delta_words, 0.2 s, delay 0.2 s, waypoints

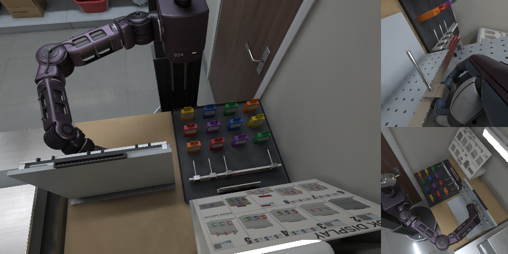R -230 717 204, 8 90 -44, 99 -1 16, 11, tips 14 23 91, 15 55 92, 5 37 53, -9 36 47, -18 35 42. Base. Camera 1768, 3 89 46, 100 -4 0

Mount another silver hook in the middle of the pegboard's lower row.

R right 0 tipaway 0 close 2t501500500i501500500m500500501r500500500l501499501 B500500499
